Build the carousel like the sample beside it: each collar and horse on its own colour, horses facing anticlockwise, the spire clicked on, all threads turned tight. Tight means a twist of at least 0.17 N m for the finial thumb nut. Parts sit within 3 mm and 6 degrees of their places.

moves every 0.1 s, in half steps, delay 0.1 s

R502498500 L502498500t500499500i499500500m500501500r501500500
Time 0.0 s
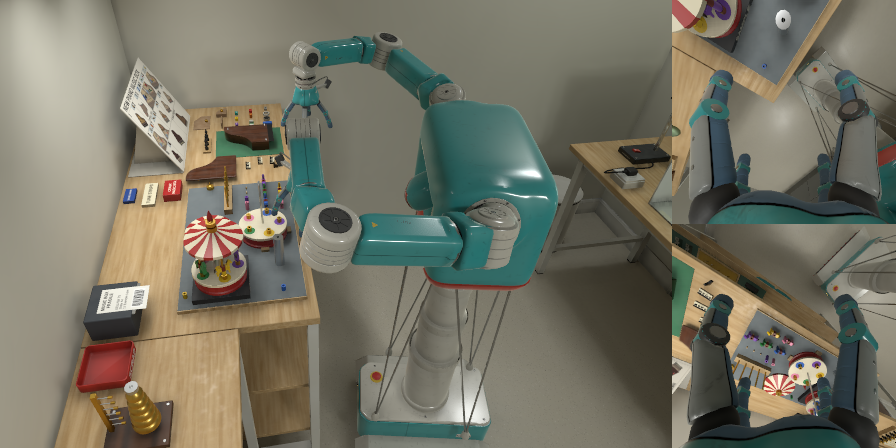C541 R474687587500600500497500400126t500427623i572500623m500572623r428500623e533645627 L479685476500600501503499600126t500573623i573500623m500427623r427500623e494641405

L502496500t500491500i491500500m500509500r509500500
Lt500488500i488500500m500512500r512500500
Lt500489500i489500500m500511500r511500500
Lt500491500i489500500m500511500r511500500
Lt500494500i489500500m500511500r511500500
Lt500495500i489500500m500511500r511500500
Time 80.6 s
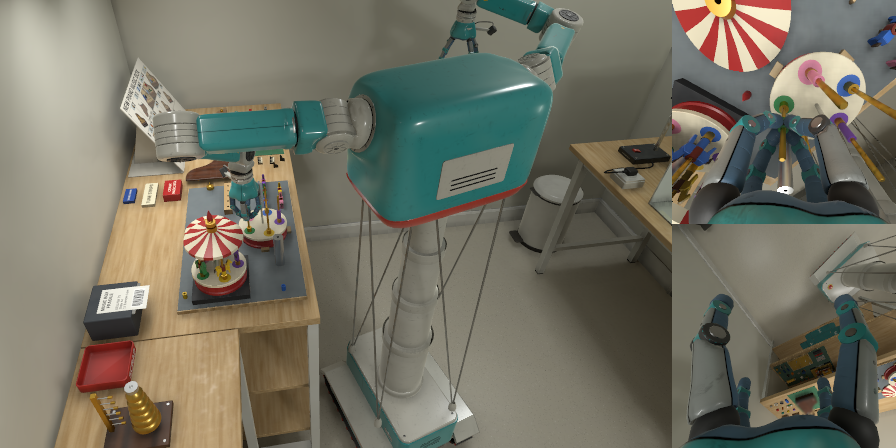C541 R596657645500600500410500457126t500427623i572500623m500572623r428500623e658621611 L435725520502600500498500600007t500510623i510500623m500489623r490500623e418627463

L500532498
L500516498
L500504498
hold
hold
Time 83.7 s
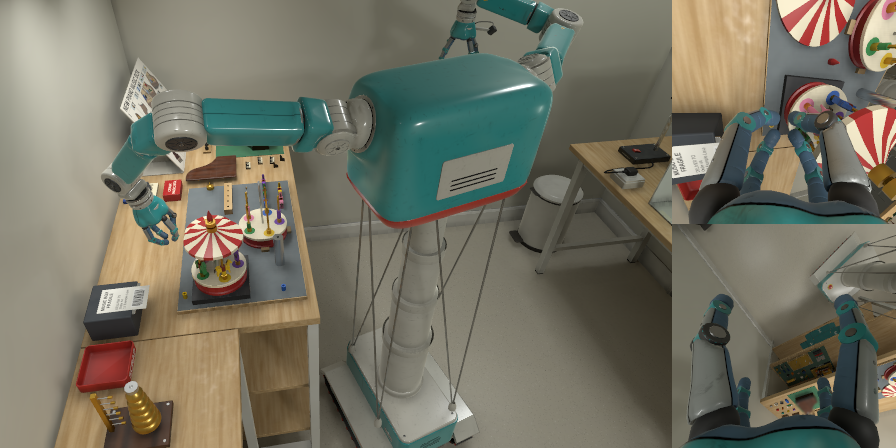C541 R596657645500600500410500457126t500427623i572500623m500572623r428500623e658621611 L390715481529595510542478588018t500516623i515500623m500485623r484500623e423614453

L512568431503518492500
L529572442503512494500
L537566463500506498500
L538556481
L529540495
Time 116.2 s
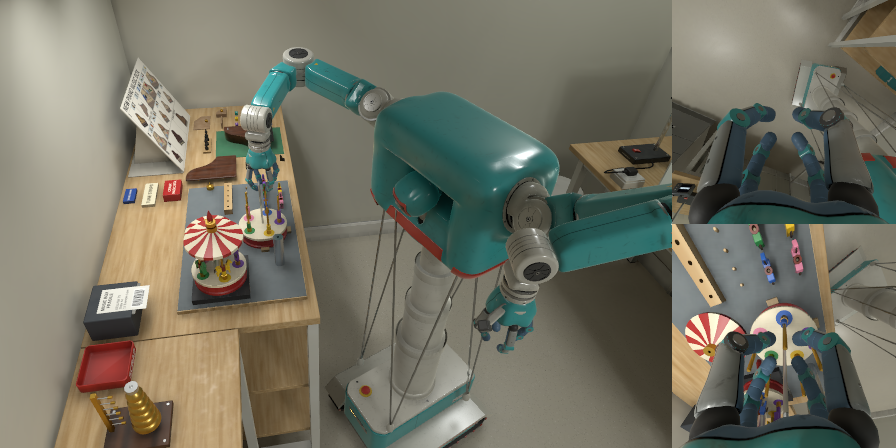C541 R444710540501600499561499421030t500479623i522500623m500522623r478500623e467650609 L574689391499600501400499505030t500522623i522500623m500479623r478500623e643610394

R523518560500482500500
R528546573500476500500
R530566573500474500500
R524576562500474502500
R518574544500478502500
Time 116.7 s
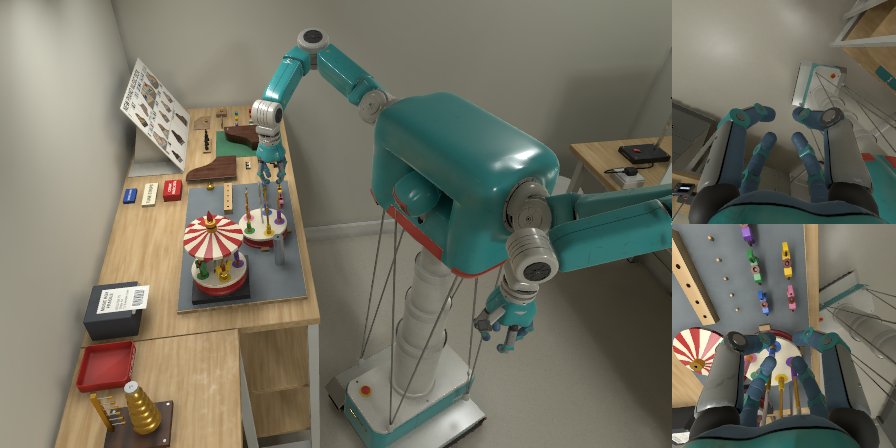C541 R450717555501600500574499433030t500479623i522500623m500522623r478500623e479639617 L574689391499600501400499505030t500522623i522500623m500479623r478500623e643610394

R512566527500482500500
R505548512500490500500
R502528504
R502512500
hold
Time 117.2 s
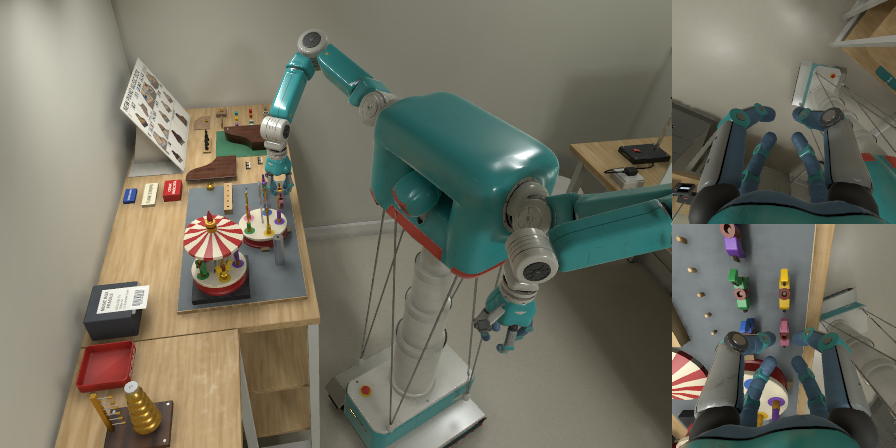C541 R453733562500600499582499443030t500479623i522500623m500522623r478500623e480642618 L574689391499600501400499505030t500522623i522500623m500479623r478500623e643610394

R500498500500500500500
hold
R500500500
R502518500500498500500
R502538500
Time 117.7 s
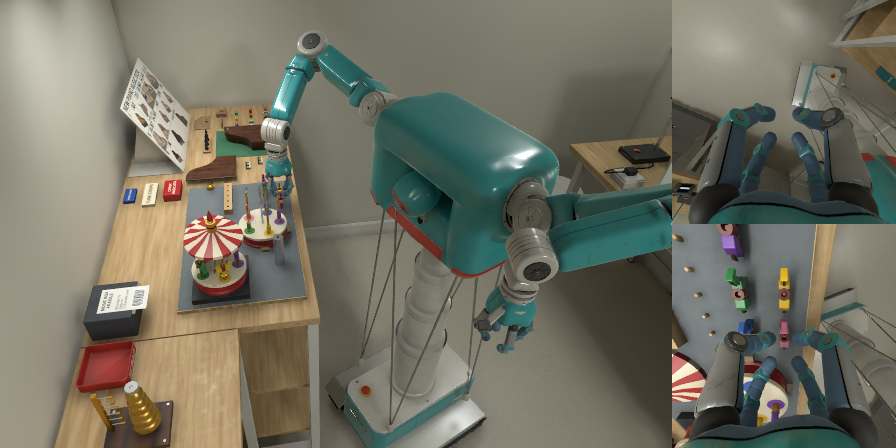C541 R453734562500600499582499443030t500479623i522500623m500522623r478500623e480643618 L574689391499600501400499505030t500522623i522500623m500479623r478500623e643610394

R500540500500498502500
R500530500
R500514500
R500502500
R500498500
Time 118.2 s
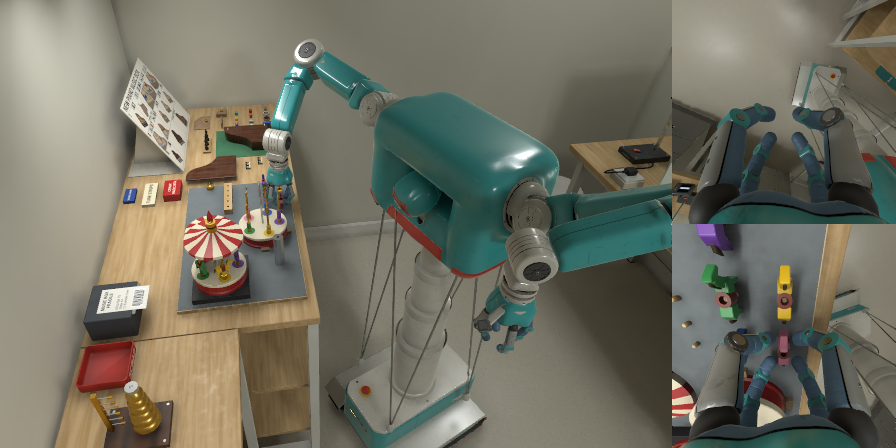C541 R453742562500600499583500444030t500479623i522500623m500522623r478500623e478649618 L574689391499600501400499505030t500522623i522500623m500479623r478500623e643610394

hold
Rt500504500i496500500m500495500r504500500
Rt500505500i495500500
Rt500505500i495500500m500494500r504500500
Rt500505500i495500500m500494500r505500500
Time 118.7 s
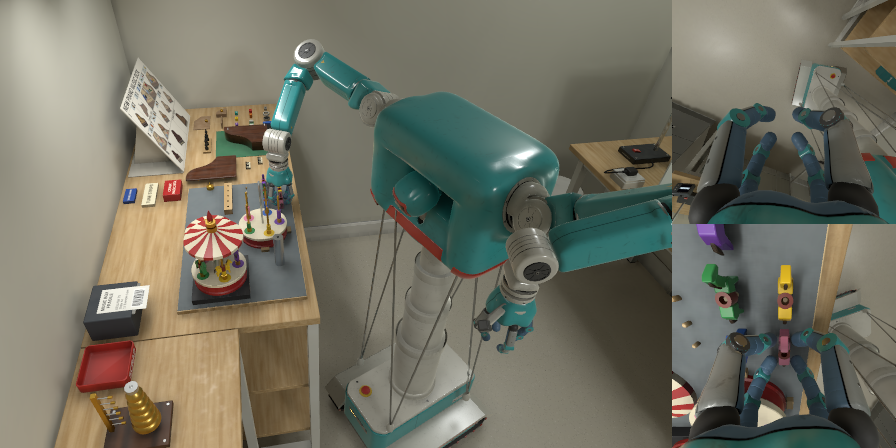C541 R453742562500600499583500444024t500481623i519500623m500519624r480500623e477649618 L574689391499600501400499505030t500522623i522500623m500479623r478500623e643610394

Rt500505500i495500500m500494500r505500500
Rt500500499i499500500m500496500r505500500
Rt500503498i495500497m500495497r504500498
Rt500506496i490500495m500490494r508500495
Rt500507497
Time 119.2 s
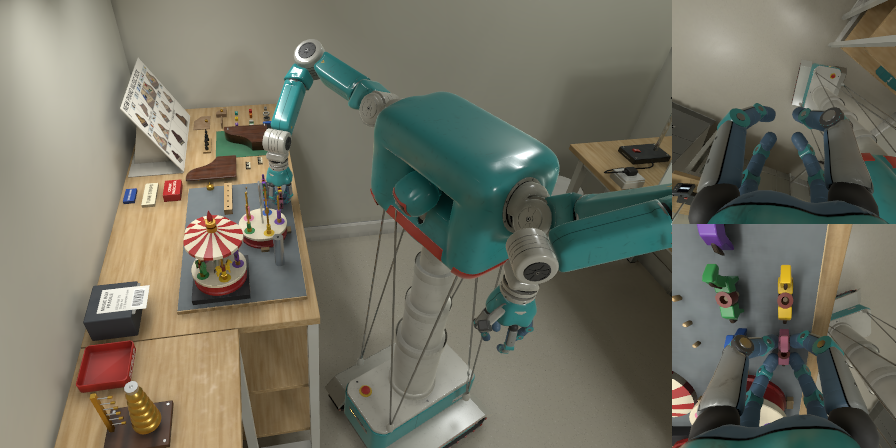C541 R453742562500600499583500444018t500484623i517500624m500515624r484500624e477649618 L574689391499600501400499505030t500522623i522500623m500479623r478500623e643610394

Ri492500497
Rm500492496r507500497
hold
hold
R500484500500498500500
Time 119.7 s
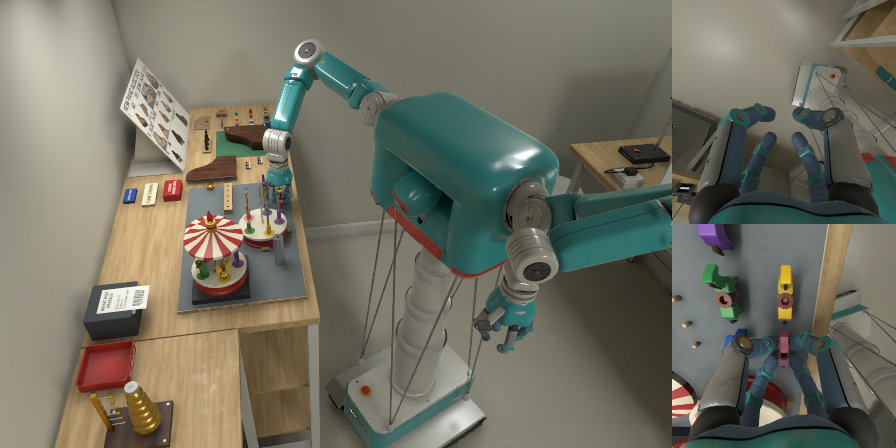C541 R453742562500600499583500444016t500485623i515500623m500514623r484500622e477649618 L574689391499600501400499505030t500522623i522500623m500479623r478500623e643610394

R500466500500492500500
R498444496500470500500
R495432491500448500500
R493432487500438500500
R491438485500434500500
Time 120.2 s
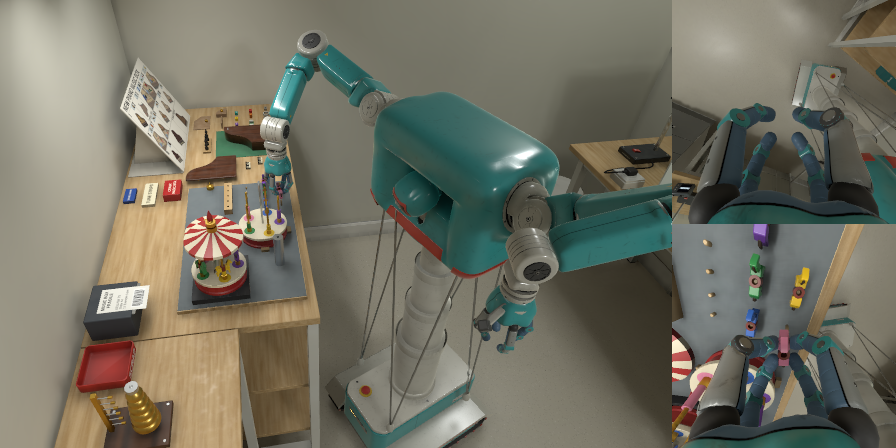C541 R452730561499600500595500469016t500485623i515500623m500514623r484500622e480642618 L574689391499600501400499505030t500522623i522500623m500479623r478500623e643610394

R489442483500432500500
R487446483500432500500
R486452481500432500500
R486454481500430500500
R484456478500432500500
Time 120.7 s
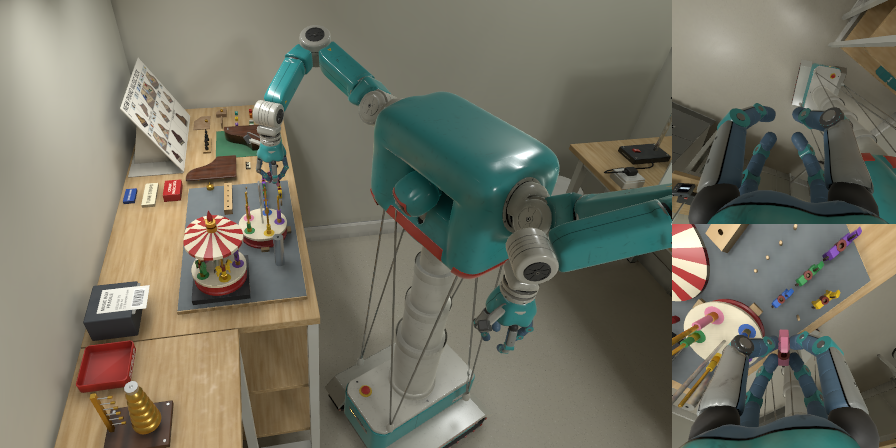C541 R449716556500600499595501532016t500485623i515500623m500514623r484500622e480638617 L574689391499600501400499505030t500522623i522500623m500479623r478500623e643610394

R484458476500432500500
R482462474500432500500
R480464472500432500500
R479466470500432500500e472520479
R477468468500432500500e468522475
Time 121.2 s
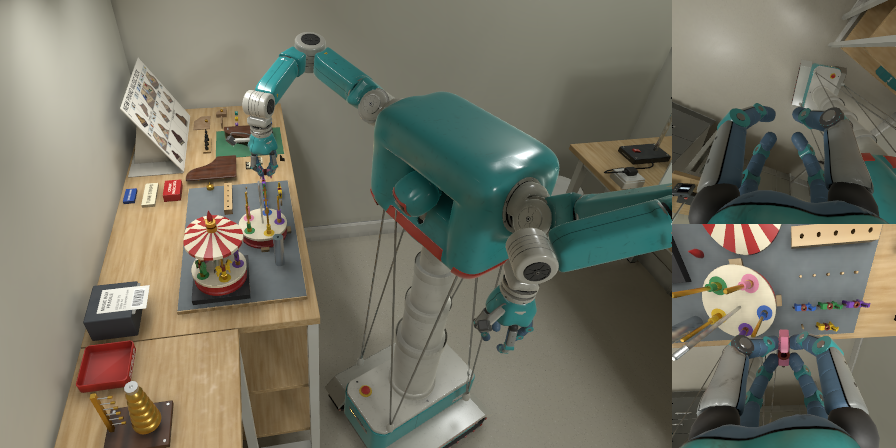C541 R444705549500600499557501582016t500485623i515500623m500514623r484500622e475642615 L574689391499600501400499505030t500522623i522500623m500479623r478500623e643610394

R473474463500432500500e463528469
R472482459500432500500
R468494455500432500500
R466506453500434502500t500505498i492499496r507499497
R471524461500442502500
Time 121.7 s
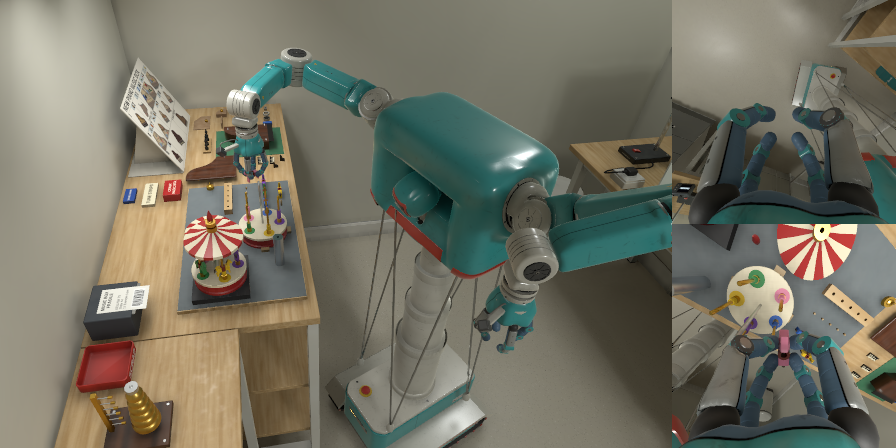C541 R436701538500600500496500600016t500485623i515500623m500514623r484500622e465650606 L574689391499600501400499505030t500522623i522500623m500479623r478500623e643610394

R478536472500452500500
R489534487500472500500
R496524496500488502500
R502512500
hold
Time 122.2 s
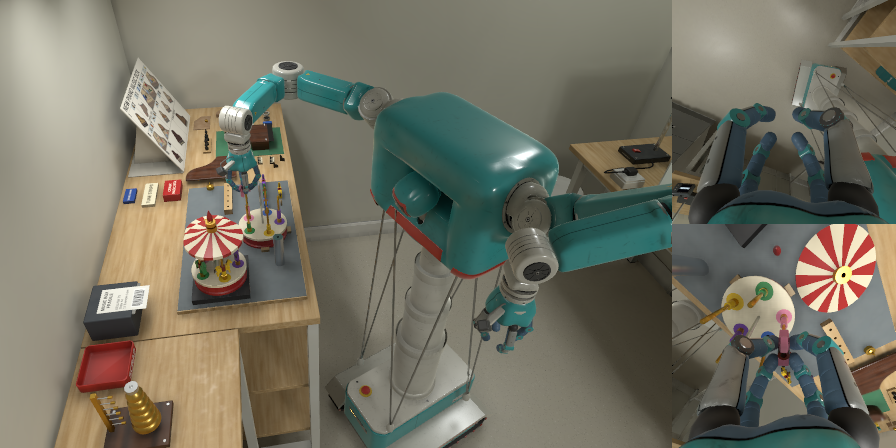C541 R432709532500600500467500594016t500485623i515500623m500514623r484500622e460658599 L574689391499600501400499505030t500522623i522500623m500479623r478500623e643610394

hold
Ri492499496r507499497
Ri492499496r507499497
R500498502500498498500i493499496r507499497
R500500502i493499496r507499497
R500506500i493499496r507499497
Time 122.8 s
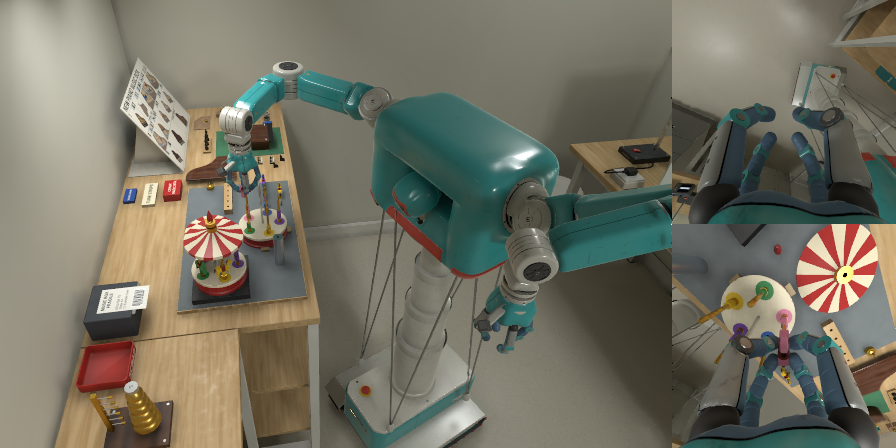C541 R432710533500600500466500594016t500485623i515500623m500514623r484500622e460658600 L574689391499600501400499505030t500522623i522500623m500479623r478500623e643610394

R500508500498500500500i492499497m500493497r507499497
R500508500t500506497i492499497r507499497
R502508502i493499497r507499497
Ri492499496r507499497
Ri492499496r507499497
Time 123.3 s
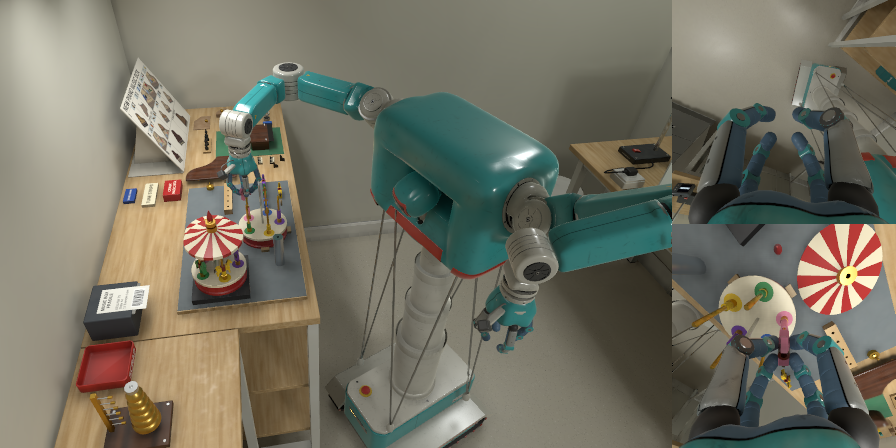C541 R432712533500600499466501594016t500485623i515500623m500514623r484500622e460659600 L574689391499600501400499505030t500522623i522500623m500479623r478500623e643610394

R500498500t500505498i492499497r507499497
Ri493499497r507499497
R500500500i493498497r507498497
R502510500t500506497i492498496r507498497
R502524500i492498496r507498497
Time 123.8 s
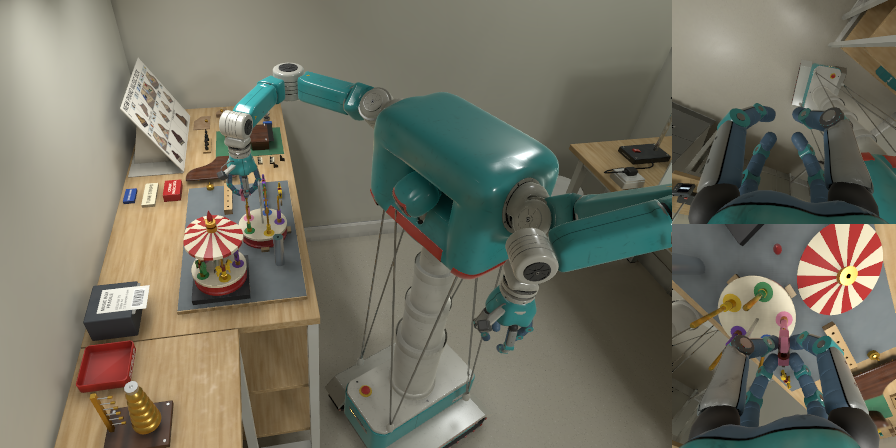C541 R431713533500600499466501594016t500485623i515500623m500514623r484500622e460659600 L574689391499600501400499505030t500522623i522500623m500479623r478500623e643610394

R502534500i492498496r507498497
R500540500t500505498i493498497r507498497
R500538502i493498497r507498497
R500530502i493498497r507498497
R502516500t500506497i493498496r507498497
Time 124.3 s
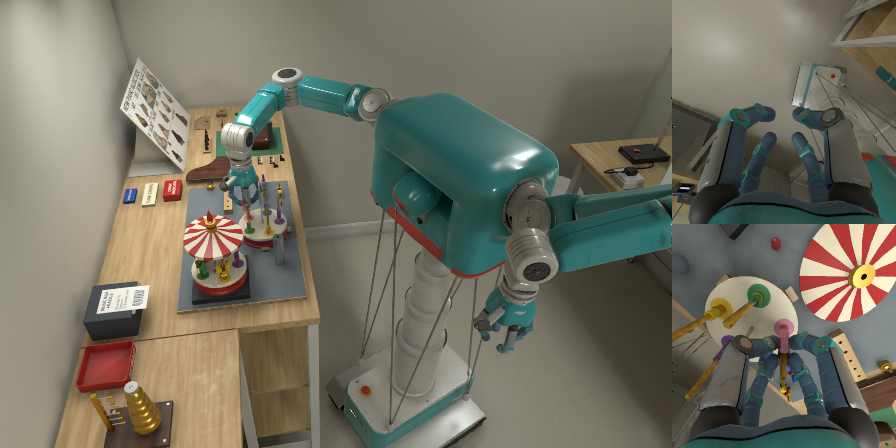C541 R431723533501600499466501594016t500485623i515500623m500514623r484500622e460663600 L574689391499600501400499505030t500522623i522500623m500479623r478500623e643610394

Ri492498497r507498497
Ri493498497r507498497
Ri493498497r507498497
Rt500504499i494499498m500494498r505499498
Rt500501499i498500499m500498499r502500499
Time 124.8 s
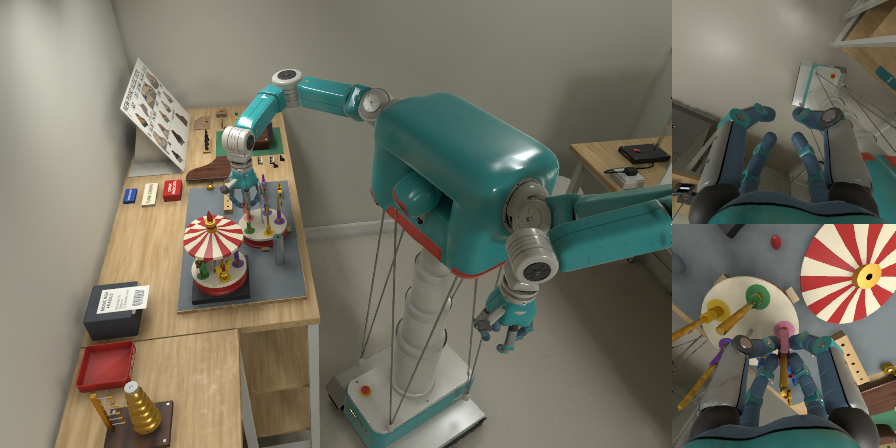C541 R432724533500600499466501594016t500485623i515500623m500514623r484500622e460664599 L574689391499600501400499505030t500522623i522500623m500479623r478500623e643610394

R500496502t500499500i501500500m500501500r499500500
R500498502t500498500i502500500m500502500r498500500
Rt500497500i503500500m500503500r497500500
Rt500496500i504500500m500504500r496500500
R502496500i504500500m500504500r496500500
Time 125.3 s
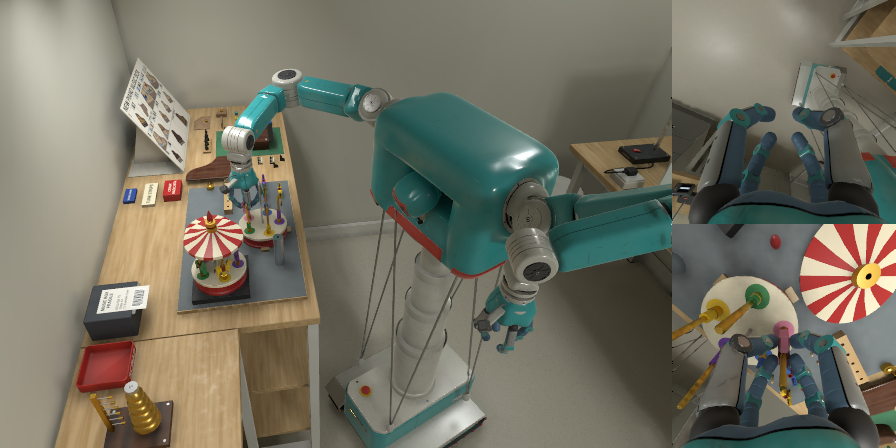C541 R432724533500600499466501594021t500482623i518500623m500517623r482500623e460664600 L574689391499600501400499505030t500522623i522500623m500479623r478500623e643610394

R502498500m500504500r498500500
R500496500t500498500
R500486500
R500468500r499500500
R502442500
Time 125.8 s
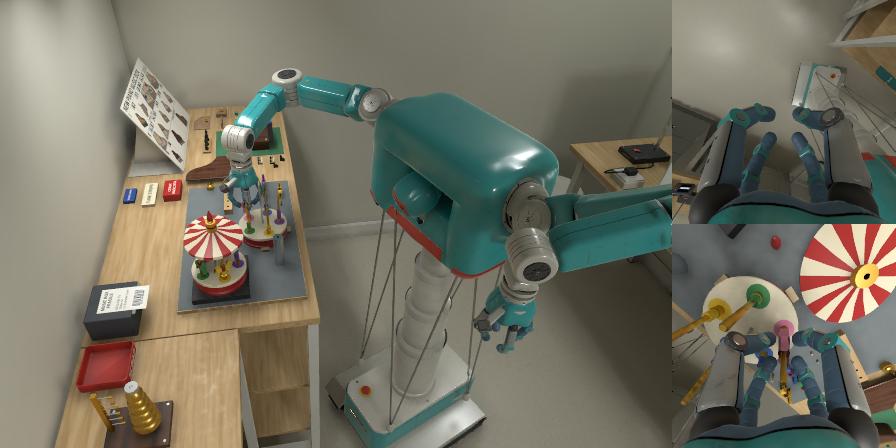C541 R432722533500600499466501594029t500479623i521500623m500521623r479500623e460664600 L574689391499600501400499505030t500522623i522500623m500479623r478500623e643610394

R502426502500498500500
R503430514500494500500
R507448531500488500500
R511478557500480500500
R515506578500474500500
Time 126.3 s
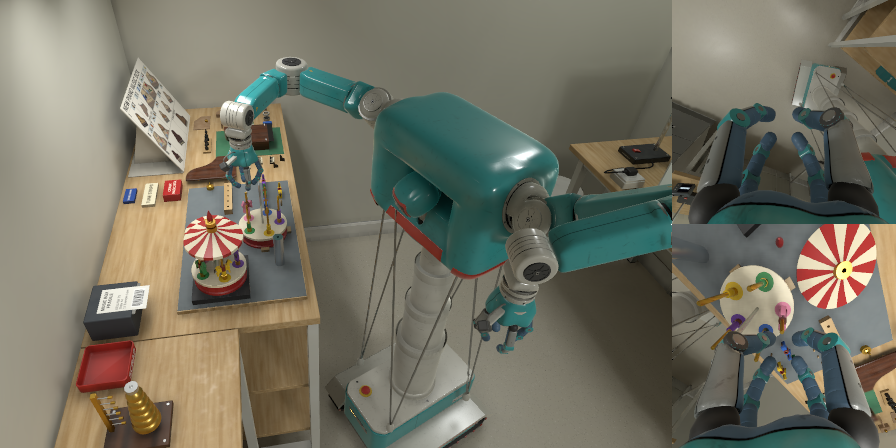C541 R432707537500600499460501591030t500479623i521500623m500521623r478500623e462656603 L574689391499600501400499505030t500522623i522500623m500479623r478500623e643610394

R517524582500470500500
R515536578500466500500
R512544571502466500500
R510548567502466500500
R510554567500466500500
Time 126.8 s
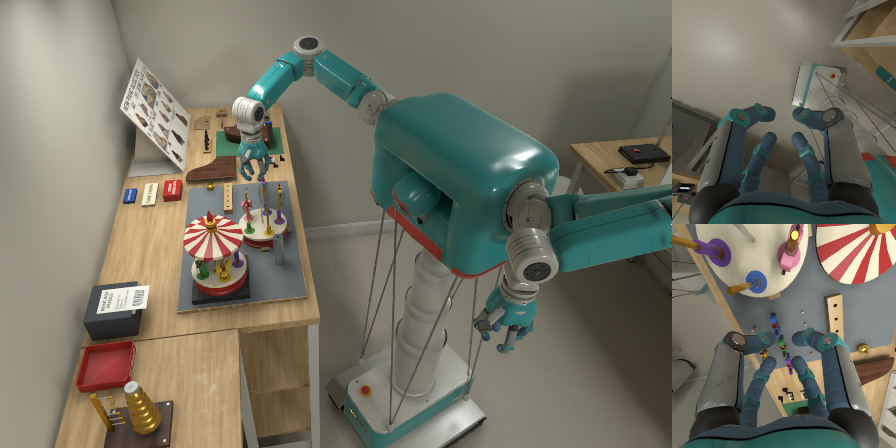C541 R436716558500600500435500576030t500479623i521500623m500521623r478500623e475645615 L574689391499600501400499505030t500522623i522500623m500479623r478500623e643610394

R510558567500468500500
R509554557500474500500
R506548545500480500500
R504536526
R503524510500496500500
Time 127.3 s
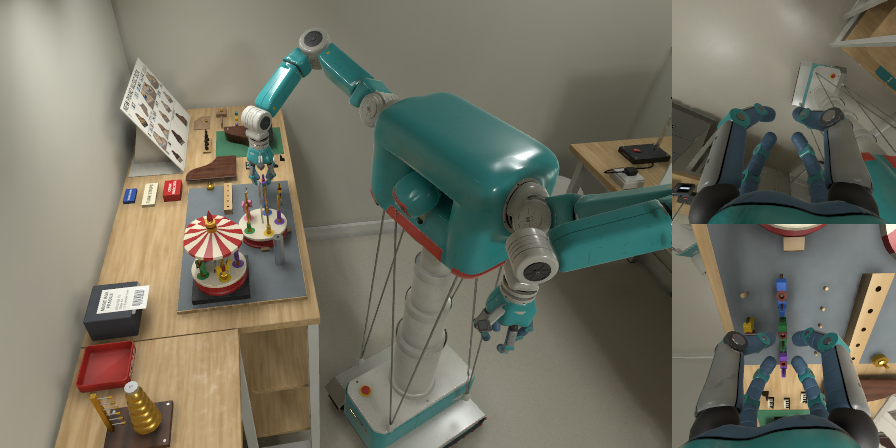C541 R438731573500600500418501558030t500479623i521500623m500521623r478500623e481641619 L574689391499600501400499505030t500522623i522500623m500479623r478500623e643610394

R502510502
R500502500
hold
hold
R500518500
R502538498
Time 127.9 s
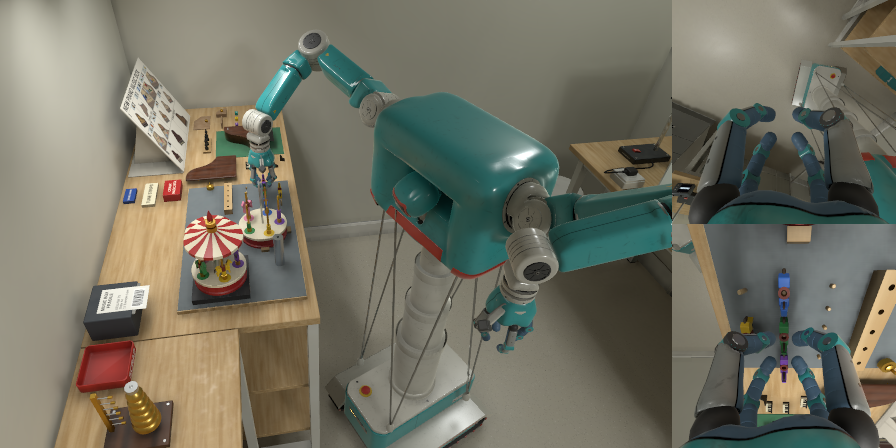C541 R438734573500600500418501557030t500479623i521500623m500521623r478500623e481642619 L574689391499600501400499505030t500522623i522500623m500479623r478500623e643610394

R502540500502498500500
R502530500
R502516500
hold
hold
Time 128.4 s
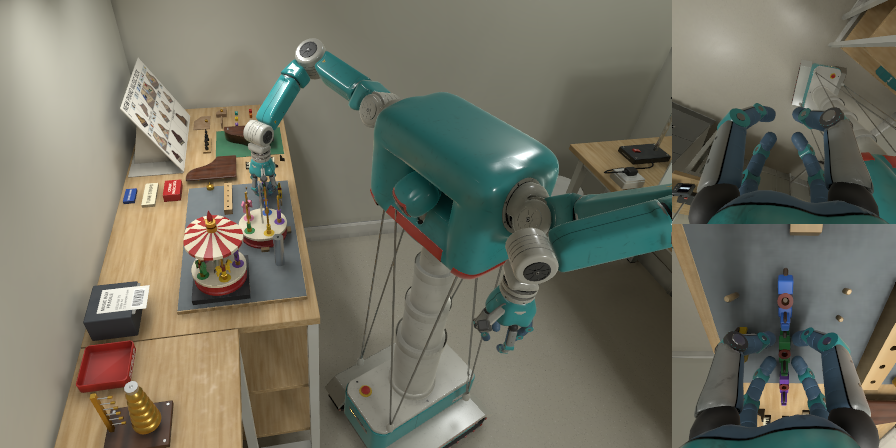C541 R438742573500600500417500556030t500479623i521500623m500521623r478500623e478649619 L574689391499600501400499505030t500522623i522500623m500479623r478500623e643610394

hold
Rt500505500i495500500m500494500r504500501
hold
Rr504500500
Rt500505500i495500500m500494500r506500500
R500498500t500505500i495500500m500494500r506500500
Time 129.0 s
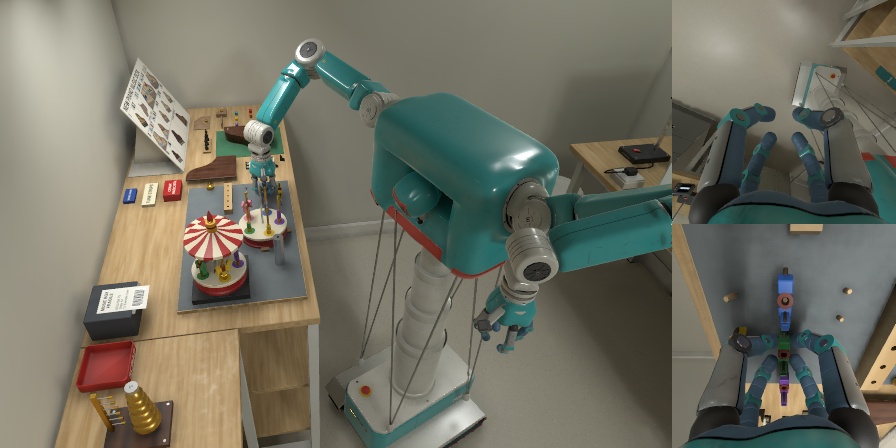C541 R438742573500600500417500556021t500483623i517500623m500517624r481500624e478649619 L574689391499600501400499505030t500522623i522500623m500479623r478500623e643610394

Rt500499500i499500500m500499500
R500496500t500503498i495500497m500494497r505500497
R500484500t500506497i490500495m500490494r509500495
R500466500t500507497i491500495r508500495
R500436500500504502500
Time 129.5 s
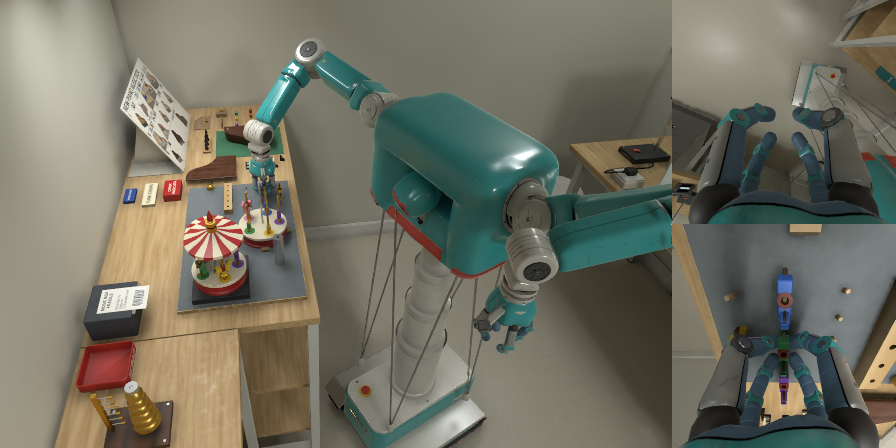C541 R438741573500600500417500556017t500484623i515500623m500515624r484500624e479648619 L574689391499600501400499505030t500522623i522500623m500479623r478500623e643610394

R500414496500512500500m500492496
R495408484498534500500i493500497
R489412469498554500500
R488424459500566500500
R488436455500568500500
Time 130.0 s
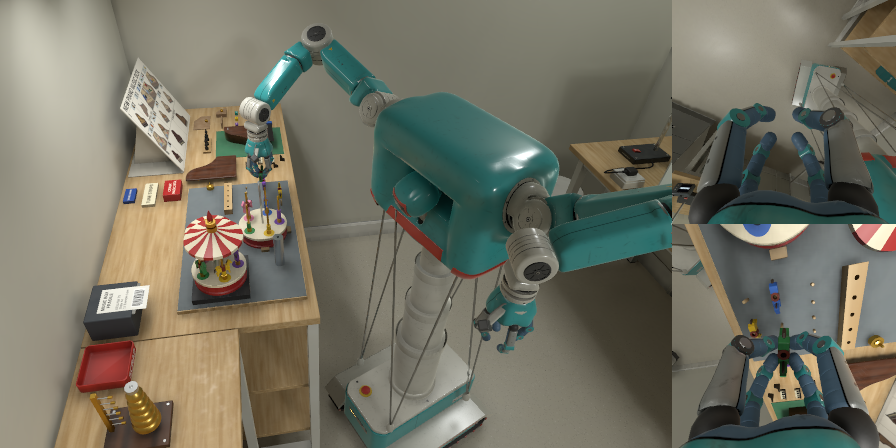C541 R437720570500600500433500574016t500485623i515500623m500514623r484500623e482637618 L574689391499600501400499505030t500522623i522500623m500479623r478500623e643610394

R488446453500568500500
R490452451500568500500
R491456449500568500500e468524481
R493460449500568500500
R495464449500568500500
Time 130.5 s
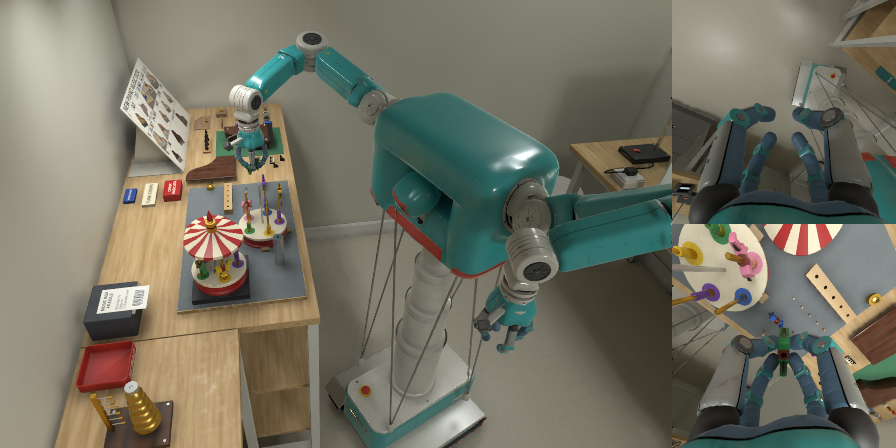C541 R434706557500600500490500600016t500485623i515500623m500514623r484500623e476642615 L574689391499600501400499505030t500522623i522500623m500479623r478500623e643610394

R495468449500570500500
R495470447500570500500
R497472444500568500500
R499474442500568500500
R501480440500568500500
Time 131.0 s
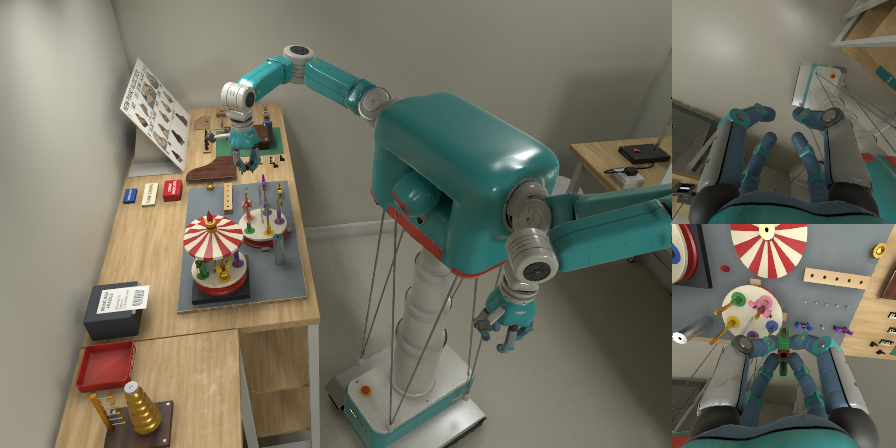C541 R433697542500600500552500585016t500485623i515500623m500514623r484500623e466649606 L574689391499600501400499505030t500522623i522500623m500479623r478500623e643610394

R504488438500568500500
R504496434500570500500
R506514432500570502500
R508534438500566500500
R508550457498556500500
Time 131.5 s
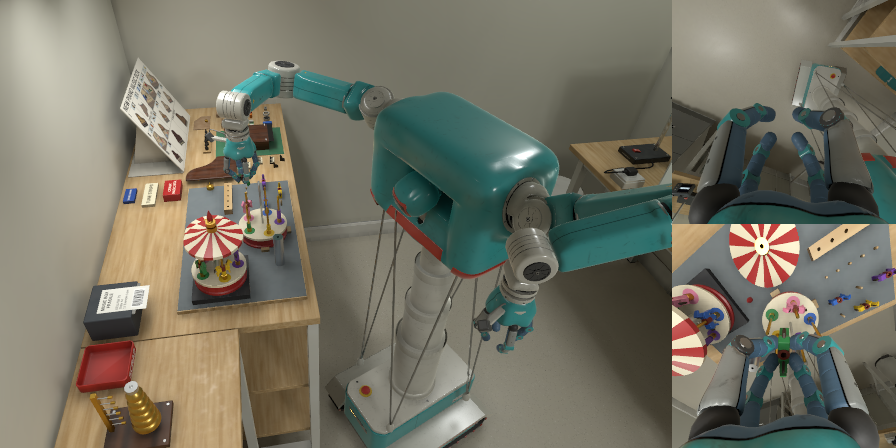C541 R433696525500600500593500537016t500485623i515500623m500514623r484500623e456655592 L574689391499600501400499505030t500522623i522500623m500479623r478500623e643610394

R506556476498546502500
R505546492500528500500
R502528500500510500500
R500512500
R502502500500500500500
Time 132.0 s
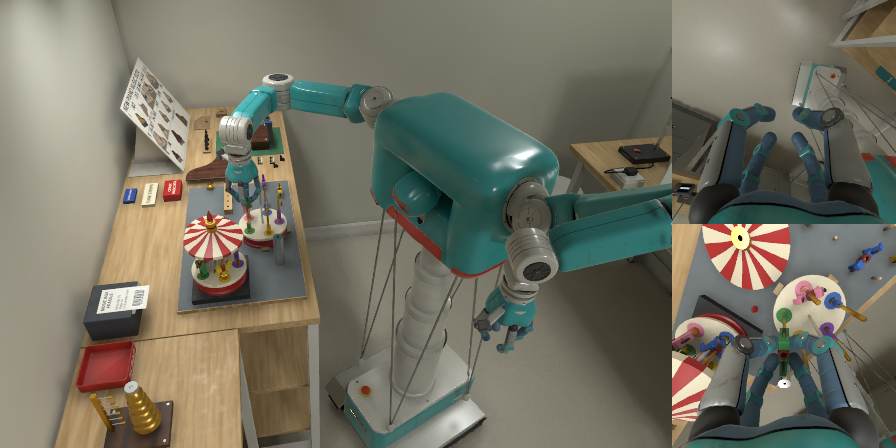C541 R434709518500600499600500503016t500485623i515500623m500514623r484500623e454662588 L574689391499600501400499505030t500522623i522500623m500479623r478500623e643610394

hold
hold
hold
R502498502500498502500
R502500502
R500504502498498502500
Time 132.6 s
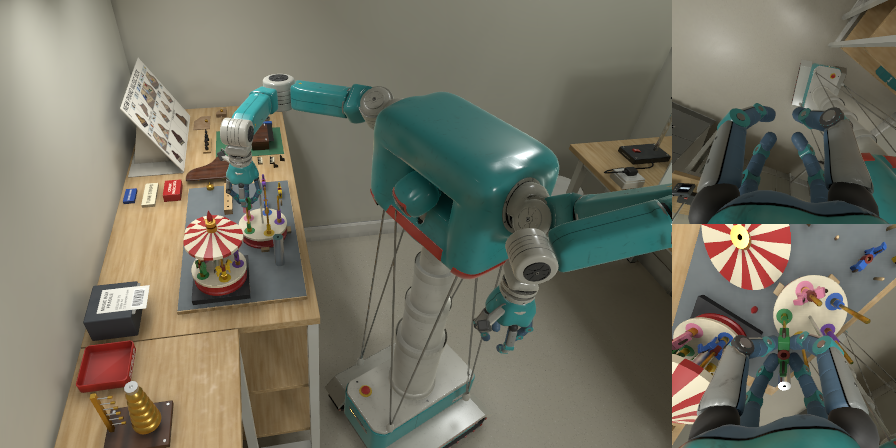C541 R435709518499600499600501504016t500485623i515500623m500514623r484500623e454662588 L574689391499600501400499505030t500522623i522500623m500479623r478500623e643610394

R500506502
R500504502
R502504500
R502506500
R502506500
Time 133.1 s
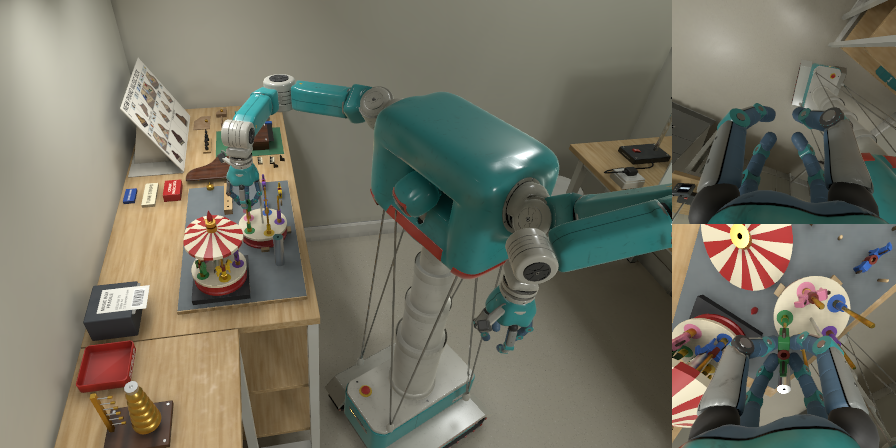C541 R434711518499600499600501505016t500485623i515500623m500514623r484500623e454663589 L574689391499600501400499505030t500522623i522500623m500479623r478500623e643610394

hold
hold
hold
R500514502
R500534502
R500548500
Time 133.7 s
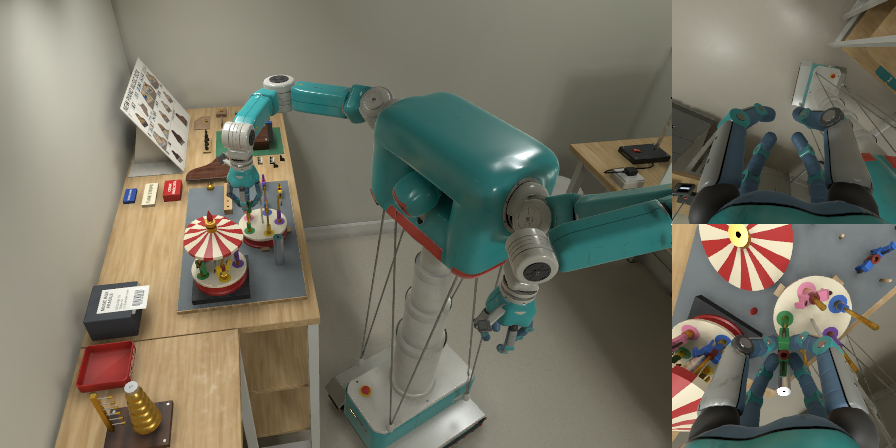C541 R434713518499600499600501505016t500485623i515500623m500514623r484500623e455664589 L574689391499600501400499505030t500522623i522500623m500479623r478500623e643610394

R502552500
R502548500t500506497i493499497m501493497r507499496
R502540502i493499497m501493497r507499496
R500520500500500500500i493499498m501493497r507499497
Ri493499497m501492497r507499497
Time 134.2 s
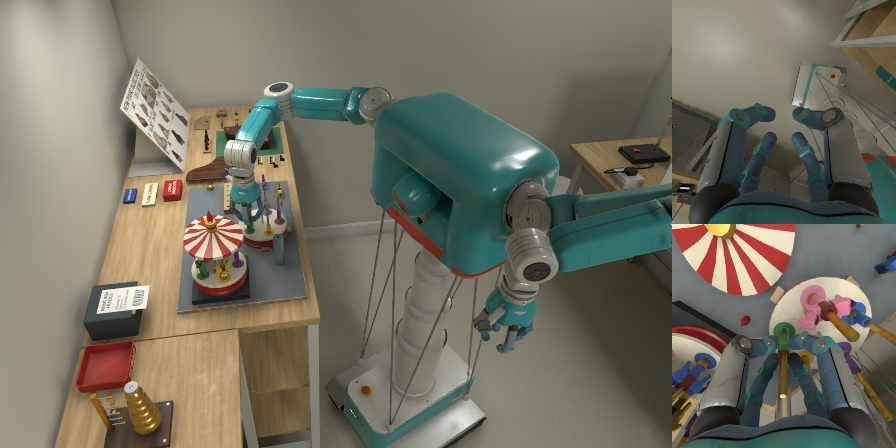C541 R434727518499600498600501505016t500485623i515500623m500514623r484500623e455670589 L574689391499600501400499505030t500522623i522500623m500479623r478500623e643610394

hold
hold
hold
hold
Rt500503498i496499498m500496498r504499498
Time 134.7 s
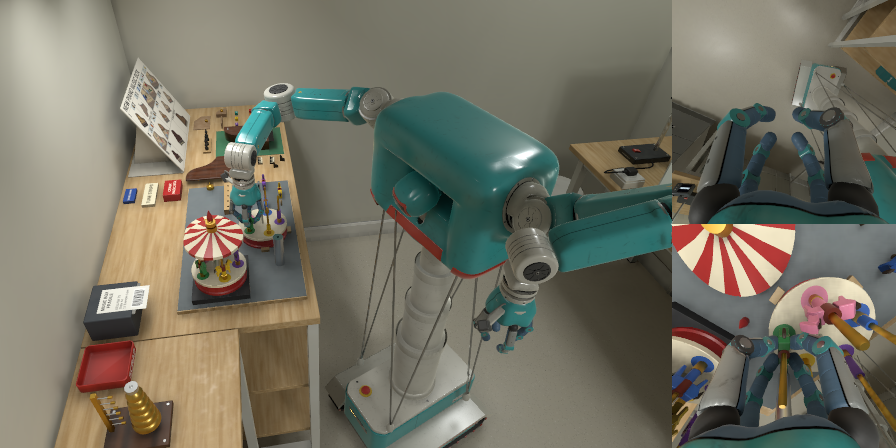C541 R434727518499600499600501505016t500485623i515500623m500514623r484500623e455671588 L574689391499600501400499505030t500522623i522500623m500479623r478500623e643610394

Rt500500501i499500500m500499500r501500500
Rt500498500i501500500m500502500r498500500
Rt500497500i503500500m500503500r497500500
Rt500496500i504500500m500504500r496500500
Rt500495500i505500500m500507500r495500500
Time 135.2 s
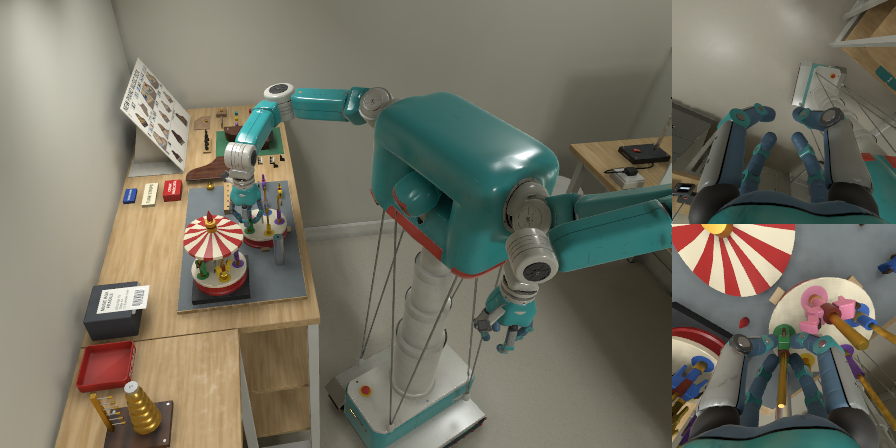C541 R434727518499600499600501505021t500483623i517500623m500517624r482500623e455671588 L574689391499600501400499505030t500522623i522500623m500479623r478500623e643610394

Rm500505500
R502496500t500498500r498500500
R502482500
R500464500
R500436500
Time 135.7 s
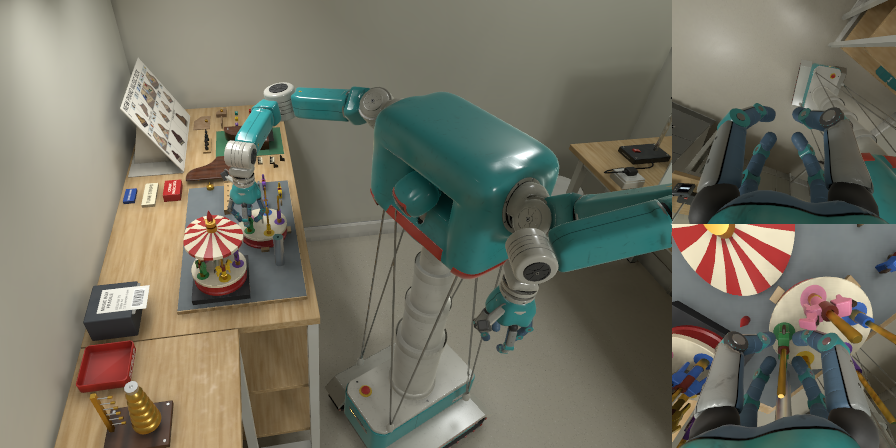C541 R434725518499600499600501504030t500478623i521500623m500522624r478500623e455670589 L574689391499600501400499505030t500522623i522500623m500479623r478500623e643610394

R500410500
R500400502500502500500
R497404508500504500500
R485424529500510498500
R471446556500518498500
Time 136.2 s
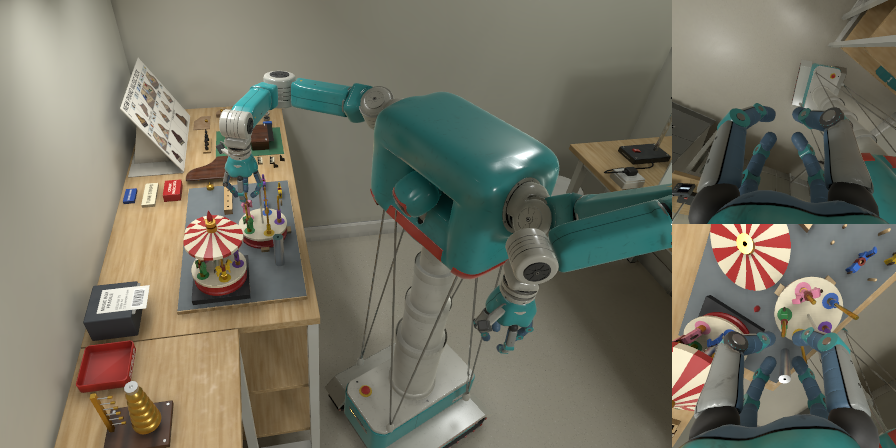C541 R434702519499600499600501502030t500478623i522500623m500522624r478500623e454660589 L574689391499600501400499505030t500522623i522500623m500479623r478500623e643610394

R471480580500526500500
R479512595500530500500
R498534594500532500500
R512550587502534500500
R525562579502534500500
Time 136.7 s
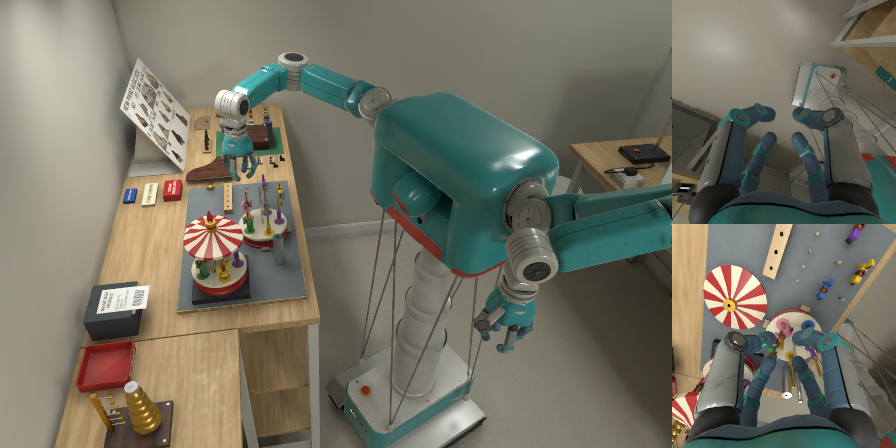C541 R429703542499600499597501476030t500478623i522500623m500522624r478500623e463653604 L574689391499600501400499505030t500522623i522500623m500479623r478500623e643610394

R534568569500534498500
R541574558500532498500
R542578546500528500500
R533574533500522500500
R524566520500516500500
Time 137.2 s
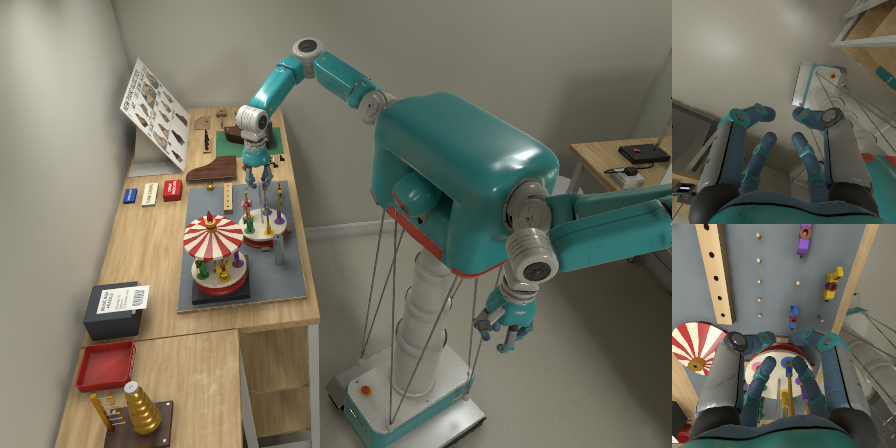C541 R438724558500600500586500449030t500478623i522500623m500522624r478500623e475647616 L574689391499600501400499505030t500522623i522500623m500479623r478500623e643610394

R513548509500510500500 L500498500
R506530503
R502512500
R500502500500500500500
hold
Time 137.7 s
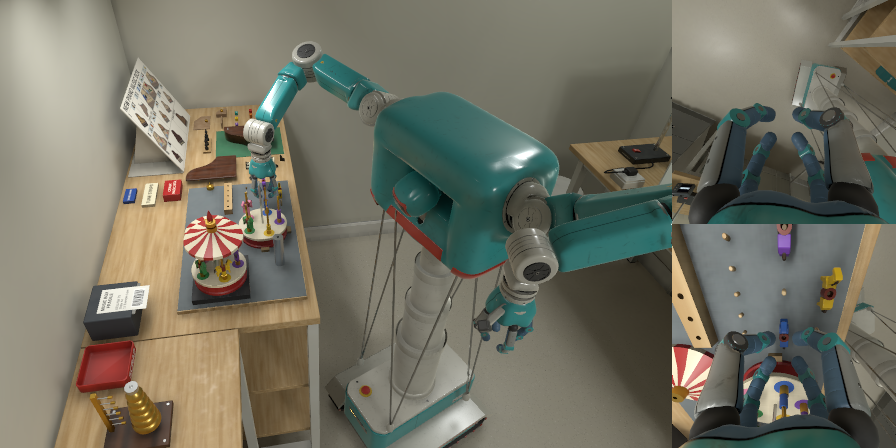C541 R441734560500600499582500443030t500478623i522500623m500522624r478500623e475650617 L574689391499600501400499505030t500522623i522500623m500479623r478500623e643610394

hold
R500518500e494508495
R502538500500502500500
R500538500
R500530502
R502516502
